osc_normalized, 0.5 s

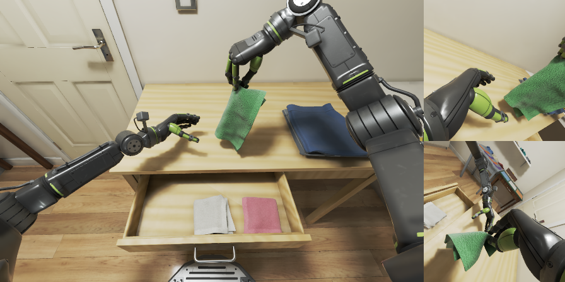R 553 -73 1075, 9 13 -99, -20 97 11, 2, tips 14 35 125, 22 53 126, 1 51 127, -13 47 122, -28 49 109. L 547 59 903, 4 -94 -34, -100 -3 -2, 90, tips 15 6 124, 21 -99 126, 4 -99 125, -12 -100 122, -27 -98 106. Base. Head 0 49. Camera 102 1 1346, 66 0 -75, 0 -100 0

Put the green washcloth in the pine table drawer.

[-0.003, 0.000, -0.001, 0.001, 0.003, 0.072, 1.00, 0.000, 0.000, 0.000, 0.000, 0.000, 0.000, 0.000, 0.000, 0.000, 0.000, 0.000, 0.000, 0.000, 0.000, 0.000, 0.019, -0.181, -0.006, -0.033, 0.019, -0.056, -0.87, 0.000, 0.000, 0.000, 0.000, 0.000, 0.000, 0.000, 0.000, 0.000, 0.000, 0.000, 0.000, 0.000, 0.000, 0.000, 0.000, 0.000, 0.000, 0.000, 0.000]
